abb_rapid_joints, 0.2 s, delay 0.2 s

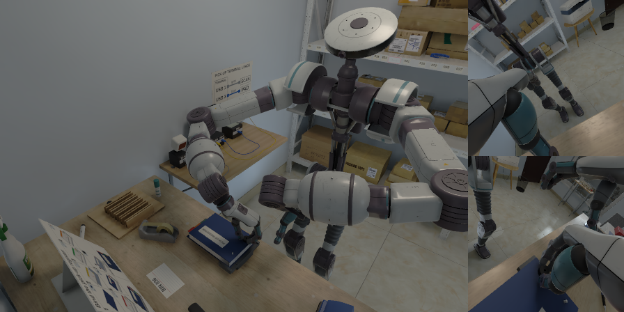R joints 77 40 -81 98 106 -69 -66, 569 -50 85, -1 -1 -100, -44 90 0, 16, tips 21 40 153, 34 77 155, 9 76 154. L joints 98 36 -101 106 -59 91 69, 477 85 159, -1 0 -100, 100 3 -1, 119, tips 21 38 137, 30 -152 137, 6 -153 139. Torso joints 558. Base. Camera 1176 430 916, -63 -57 -52, -67 74 1
T_ROB_R: MoveAbsJ [76.5,40.4,-81.2,98.2,105.7,-69.2,-66.0], vmax, fine, tool0;
T_ROB_R: g_MoveTo 15.7;
T_ROB_R: Set_thumb [20.7,40.2,153.0];
T_ROB_R: Set_index [33.9,77.0,155.0];
T_ROB_R: Set_middle [8.8,75.6,154.2];
T_ROB_L: MoveAbsJ [97.5,36.0,-101.3,106.3,-59.3,91.0,69.3], vmax, fine, tool0;
T_ROB_L: g_MoveTo 119.0;
T_ROB_L: Set_thumb [21.5,37.6,137.1];
T_ROB_L: Set_index [29.7,-152.3,137.4];
T_ROB_L: Set_middle [5.7,-153.2,138.5];
Set_torso [558.1];
Set_base [0.0,0.0,0.0];

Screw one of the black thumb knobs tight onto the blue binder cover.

T_ROB_R: MoveAbsJ [75.9,47.3,-83.5,109.5,85.9,-51.1,-23.8], vmax, fine, tool0;
T_ROB_R: g_MoveTo 0.0;
T_ROB_R: Set_thumb [26.1,67.7,142.1];
T_ROB_R: Set_index [31.1,61.9,149.2];
T_ROB_R: Set_middle [7.9,61.5,148.0];
T_ROB_L: MoveAbsJ [97.4,36.0,-101.3,106.1,-59.3,91.1,69.1], vmax, fine, tool0;
T_ROB_L: Set_thumb [21.9,37.1,136.3];
T_ROB_L: Set_index [29.8,-153.1,137.7];
T_ROB_L: Set_middle [5.4,-153.8,138.7];
